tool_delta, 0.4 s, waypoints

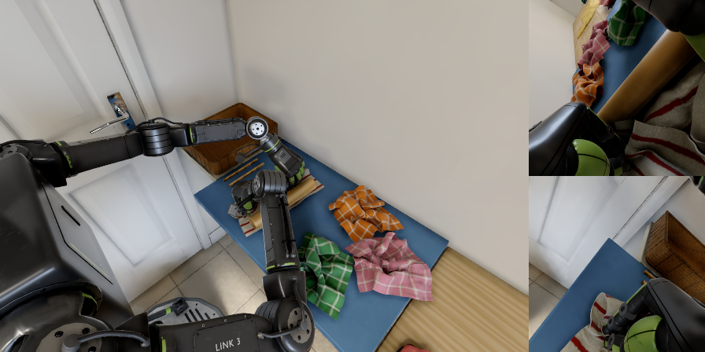R -87 653 483, 0 100 0, -67 0 74, 0, tips 14 38 125, 23 48 125, 5 50 126, -12 47 122, -28 49 109. L 64 651 603, 26 95 18, -67 4 75, 0, tips 16 -39 125, 22 -52 126, 3 -48 126, -12 -47 122, -28 -49 109. Base. Camera 669, -3 72 69, 100 4 0

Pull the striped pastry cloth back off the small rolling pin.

R500502495500500500500t504525489i496489496m500494497r500500500l500501500 L499503497499501500500t502475490i497515494m501507496r500500500l500500500 B500500500
